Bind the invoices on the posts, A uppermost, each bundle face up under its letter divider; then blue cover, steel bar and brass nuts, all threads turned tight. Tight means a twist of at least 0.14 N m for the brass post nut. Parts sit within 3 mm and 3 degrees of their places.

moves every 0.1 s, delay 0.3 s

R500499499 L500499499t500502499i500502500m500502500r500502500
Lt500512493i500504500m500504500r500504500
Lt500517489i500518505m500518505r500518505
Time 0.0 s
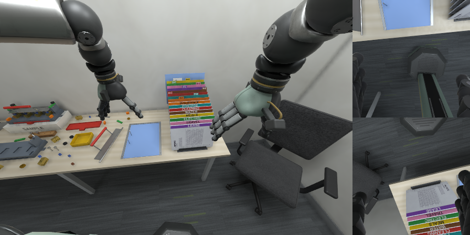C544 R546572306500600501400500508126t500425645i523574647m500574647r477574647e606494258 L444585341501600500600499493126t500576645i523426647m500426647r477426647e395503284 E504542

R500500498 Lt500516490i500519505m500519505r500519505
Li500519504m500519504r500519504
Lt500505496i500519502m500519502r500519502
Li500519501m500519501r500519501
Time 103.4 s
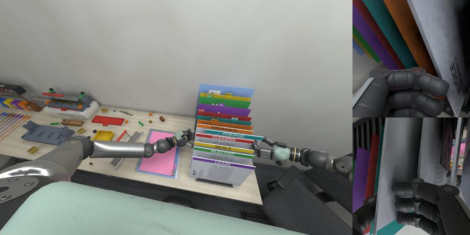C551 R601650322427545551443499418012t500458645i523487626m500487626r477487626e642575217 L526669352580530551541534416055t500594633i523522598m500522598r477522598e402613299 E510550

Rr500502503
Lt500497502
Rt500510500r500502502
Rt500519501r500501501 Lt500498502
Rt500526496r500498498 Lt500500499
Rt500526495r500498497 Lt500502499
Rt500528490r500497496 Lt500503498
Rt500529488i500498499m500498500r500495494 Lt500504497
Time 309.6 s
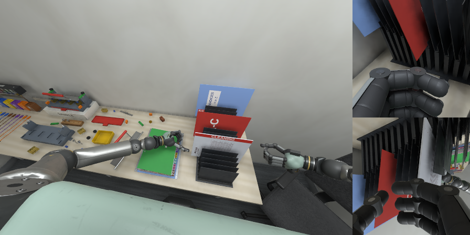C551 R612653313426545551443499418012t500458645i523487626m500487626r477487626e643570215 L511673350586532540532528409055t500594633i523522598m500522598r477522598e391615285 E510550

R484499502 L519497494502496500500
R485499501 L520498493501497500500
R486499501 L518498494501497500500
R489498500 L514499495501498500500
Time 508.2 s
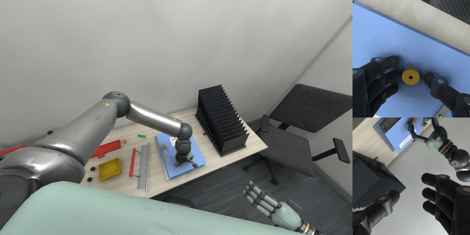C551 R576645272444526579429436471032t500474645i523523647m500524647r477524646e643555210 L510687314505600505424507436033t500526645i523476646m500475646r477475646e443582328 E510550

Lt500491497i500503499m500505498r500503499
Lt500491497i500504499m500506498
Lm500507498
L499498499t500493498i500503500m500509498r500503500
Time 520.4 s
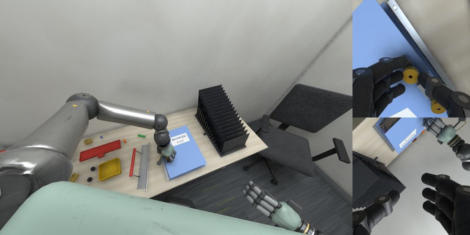C551 R576645272444526579429436471032t500474645i523523647m500524647r477524646e644555210 L485684320505600497410506544019t500518644i523485645m500481647r477485646e416581324 E510550

L500499499500555500500i500501500
L499500498500555500500
L499499498499555500500e517487506
L499499499499555500500
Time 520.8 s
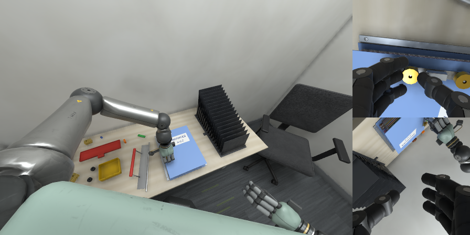C551 R576645272444526579429436471032t500474645i523523647m500524647r477524646e643555210 L485684320501600494473506596019t500518644i523487645m500481647r477487645e421577327 E510550

L498500498500554500500r500501500
L498500498500555500500e517487504
L498499499500555500500
L497499499500555500500m500510497
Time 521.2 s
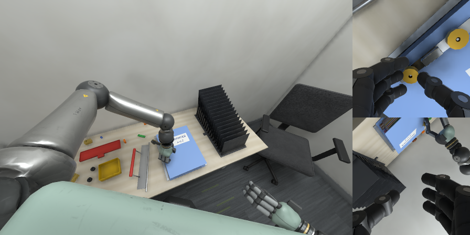C551 R576645272444526579429436471032t500474645i523523647m500524647r477524646e643555209 L486684320497600494553506585019t500518644i523488645m500481647r477488645e427571329 E510550

L497500499500555500500e504497501
L497500499500554501500i500501500e500503500
L497500499500554501500e498503500
L497500500499555500500e497502499
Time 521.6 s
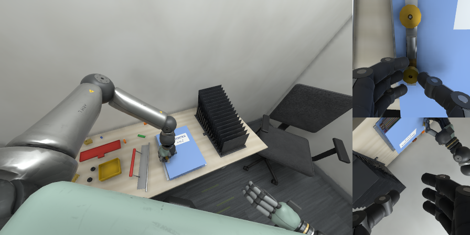C551 R576646272444526579429436471032t500474645i523523647m500524647r477524646e643556210 L485685320494600499598506518018t500518644i523488645m500481647r477488645e433566331 E510550

L497500500499555500500
L497500500500551500500
L497500501501532500500
L497500501501511500500
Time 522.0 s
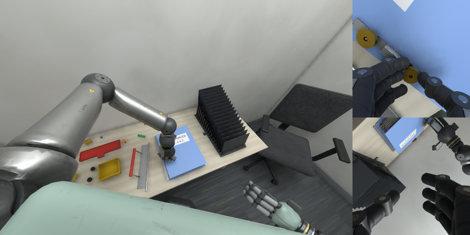C551 R576645272444526579429436471032t500474645i523523647m500524647r477524646e643555210 L486684320495600503579506439018t500518644i523489645m500482647r477488645e433566331 E510550

hold
hold
Lt500493498m500507498
Lt500498499m500502499
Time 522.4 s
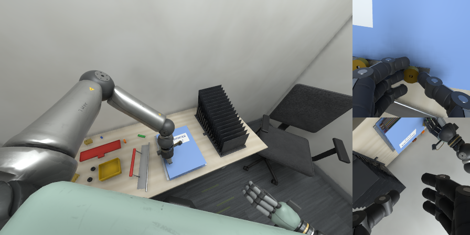C551 R576646272444526579429436471032t500474645i523523647m500524647r477524646e643556210 L485685320498600506541506409018t500518644i523489645m500482647r477488645e434564331 E510550

Lt500501500m500499500
Li500499500r500499500
Li500498500m500499500r500498500
Lt500500499m500499500
Lt500502500i500496500m500497500r500496500
Lt500506500i500491501m500494500r500491501
Lt500507500i500491501r500491501
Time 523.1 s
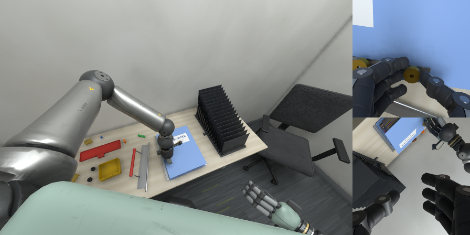C551 R576646272444526579429436471032t500474645i523523647m500524647r477524646e643555210 L485685320497600506541506409022t500521645i523488645m500481647r477487645e434564331 E510550

Lt500507500i500492501r500493501
Lt500502500i500495501m500499500r500496501
Lt500499500r500497501
hold
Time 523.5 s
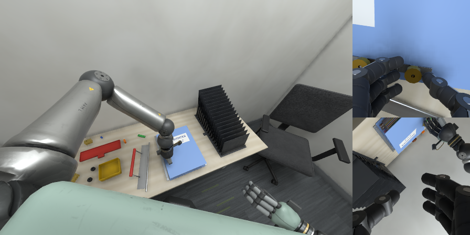C551 R576646272444526579429436471032t500474645i523523647m500524647r477524646e643555210 L485685320497600506541506409033t500526645i523479645m500476647r477479646e434564331 E510550

L499497499
L499496499500497500500
L499496500500478500500
L499497500500459500500
L499499499500450500500
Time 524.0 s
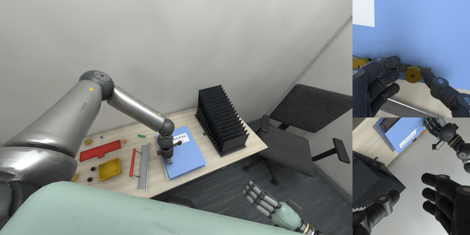C551 R576646272444526579429436471032t500474645i523523647m500524647r477524646e643555210 L485684320497600506541506409034t500527645i523476646m500475647r477476647e433564331 E510550

L499500499501449500500
L499500499501449500500
L499499500501448499500e494509498
L499499499500449499500
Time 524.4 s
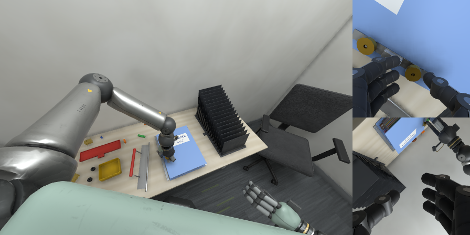C551 R576646272444526579429436471032t500474645i523523647m500524647r477524646e643555210 L485683320495600503581506441034t500526645i523476646m500475647r477476647e432567330 E510550

L499500499500449500500
L498500499500448500500
L498499499501449500500
L499500499501449500500
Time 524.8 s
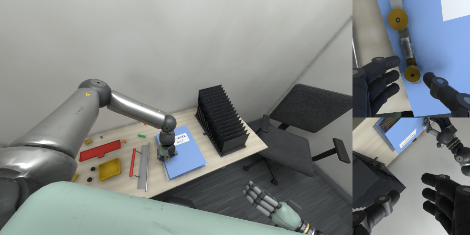C551 R576645272444526579429436471032t500474645i523523647m500524647r477524646e643555210 L485683320494600499599506515034t500526645i523476646m500475647r477476647e428571329 E510550

L499500499500449500500e490509496
L499499499500449500500
L499499499501449500500
L499500499501449500500
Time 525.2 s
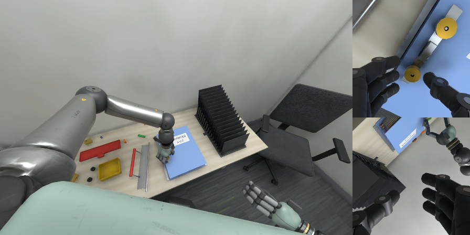C551 R576645272444526579429436471032t500474645i523523647m500524647r477524646e643555210 L485683320496600495559506581034t500526645i523476646m500475647r477476647e424577327 E510550

L499500498500449500500
L499499499500448499500e489507494
L499499499501448500500
L499500498501449500500
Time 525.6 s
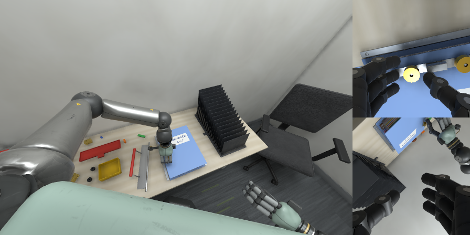C551 R576645272444526579429436471032t500474645i523523647m500524647r477524646e643555210 L485683320500600494485506599034t500526645i523476646m500475647r477476647e418581325 E510550

L500500498500449500500
L499500499500449500500
L499499499501449500500e497507496
L499499499501448500500e500498501
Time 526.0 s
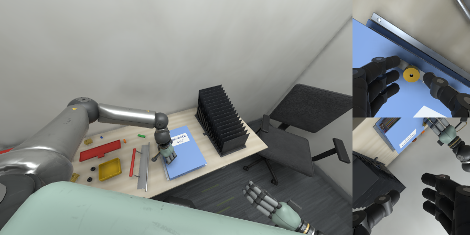C551 R576645272444526579429436471032t500474645i523523647m500524647r477524646e643555210 L485683320505600497420506559034t500526645i523476646m500475647r477476647e414585322 E510550

L499500499501449499500e502498501
L500499499500449499500e504497502
L500499499500452500500e506496504
L499499500500470500500
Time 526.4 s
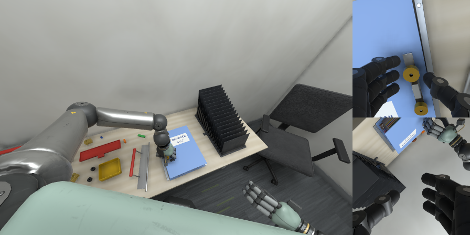C551 R576645272444526579429436471032t500474645i523523647m500524647r477524646e643555210 L485683320505600501401506485034t500526645i523476646m500475647r477476647e412588321 E510550

L499500499
hold
hold
L499502500t500499500i500501500m500503499r500502500
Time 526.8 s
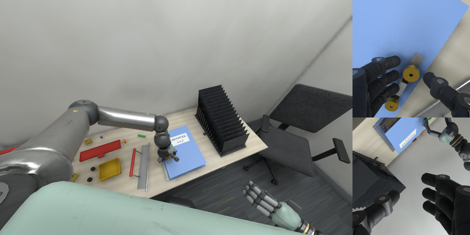C551 R576645272444526579429436471032t500474645i523523647m500524647r477524646e643555210 L485683320504600504430506429034t500526645i523476646m500475647r477476647e414587322 E510550

L499505501t500495500i500504500m500506499r500505500
Lt500492500i500508500m500506500r500505500
Lt500496500i500504500r500505500
L499499499501503500500t500496500i500504500m500505500r500505500
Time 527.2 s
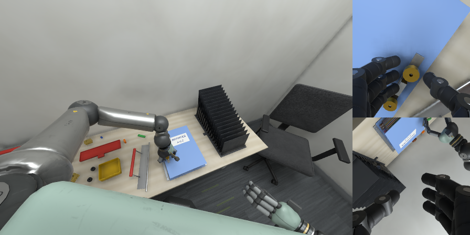C551 R576645272444526579429436471032t500474645i523523647m500524647r477524646e643555210 L485684320504600504431506428033t500526645i523476646m500476647r477476647e414588321 E510550

L499499500501509500500t500499500i500501501m500501500r500502500
L499500500500525500500t500496499i500501500m500502499r500501499
L499500500499542500500t500492497i500503499m500504498r500502499e499490504
L499499499499550500500t500489496i500504498m500505498r500503498
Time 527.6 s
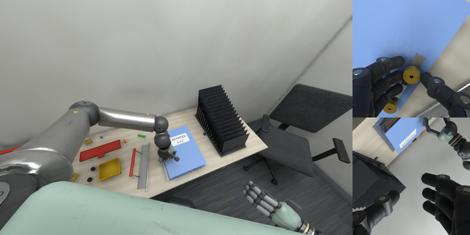C551 R576645272444526579429436471032t500474645i523523647m500524647r477524646e643555210 L485685320504600504429506429023t500522645i523482646m500481647r477482647e414588321 E510550

L499499500500552500500r500503499
L499499500500552500500i500503499m500507498r500503499
L500499500500551500500e507488506
L500499500499551500500
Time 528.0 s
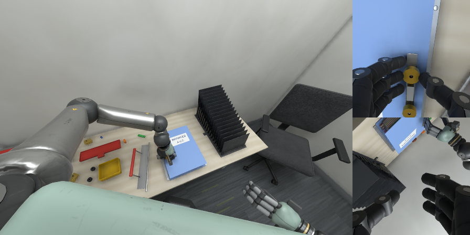C551 R576645272444526579429436471032t500474645i523523647m500524647r477524646e643555210 L485685320505600501403506477020t500519644i523484646m500481646r477484646e414584323 E510550

L500499500499552500500m500508498
L500500499500552500500e511487507
L499500499500552500500
L499499499499552500500
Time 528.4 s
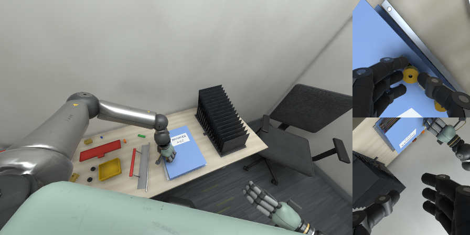C551 R576645272444526579429436471032t500474645i523523647m500524647r477524646e644555210 L485685320505600497415506552019t500518644i523487645m500481647r477487645e417580325 E510550

L499499499499551500500t500493498
L499500499500551500500m500509497r500501500
L498500499500552500500e517485506
L498499499500552500500t500493498
